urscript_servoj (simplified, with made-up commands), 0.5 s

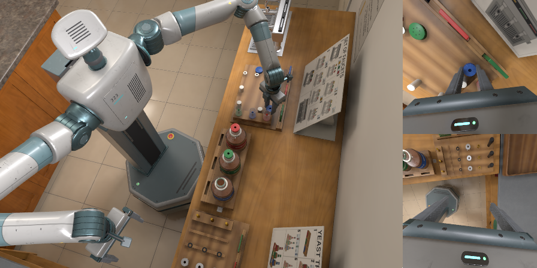R joints -10 122 12 124 118 -73 36, 427 -430 383, 0 0 -100, 0 -100 0, 128. L joints 84 60 -113 101 -99 63 -70, 549 414 42, 0 0 -100, 92 -40 0, 37. Torso joints 743. Base. Camera 819 -334 1345, -34 31 -89, 84 52 -14
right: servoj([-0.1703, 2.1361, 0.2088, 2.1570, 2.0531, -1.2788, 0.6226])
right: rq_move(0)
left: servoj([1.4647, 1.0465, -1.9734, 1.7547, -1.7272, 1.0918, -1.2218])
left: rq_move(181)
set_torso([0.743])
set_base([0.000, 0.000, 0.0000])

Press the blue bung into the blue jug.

right: servoj([-0.1690, 2.1363, 0.2089, 2.1565, 2.0541, -1.2800, 0.6219])
left: servoj([1.6200, 1.0753, -1.9618, 1.8458, -1.6402, 1.2311, -1.2818])
left: rq_move(255)
set_base([0.000, 0.000, 0.0001])
